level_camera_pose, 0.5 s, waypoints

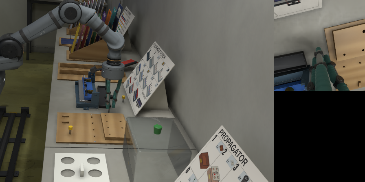R -44 708 1661, 0 100 0, 63 0 -77, 22. Base. Camera 742, 4 35 93, 99 -12 0
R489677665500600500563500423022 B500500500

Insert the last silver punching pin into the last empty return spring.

R489677665500600501564501423008
